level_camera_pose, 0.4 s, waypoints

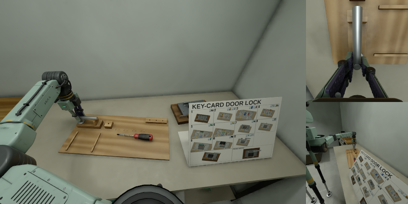R -421 514 451, 0 100 0, -7 0 -100, 17. Base. Camera 1354, 0 66 75, 100 0 0
R395628363500600500493500400017 B500500500

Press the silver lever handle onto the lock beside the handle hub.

R395627363500600500493500400008
